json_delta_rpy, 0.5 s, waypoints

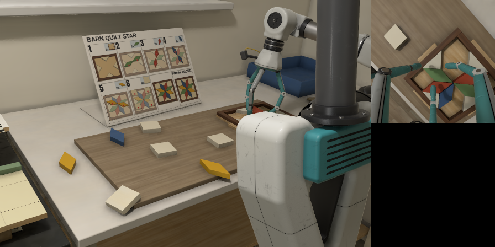R 576 -407 858, -1 15 -99, 32 -93 -15, 69, tips 0 -41 200, 36 21 200, -35 21 200. Base. Camera -221 446 1316, 74 -53 -41, -56 -83 7

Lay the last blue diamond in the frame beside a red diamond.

{"arm": {"position": {"x": 64.0, "y": 214.2, "z": -0.2}, "rotation": {"roll": -4.1, "pitch": 0.5, "yaw": -10.6}, "thumb": {"thumb_x": 0.0, "thumb_y": -0.2, "thumb_z": 0.0}, "index": {"index_x": 0.8, "index_y": 0.3, "index_z": 0.0}, "middle": {"middle_x": -0.9, "middle_y": 0.5, "middle_z": 0.0}}, "base": {"forward": 0.0, "left": 0.1, "turn_left": 0.0}}
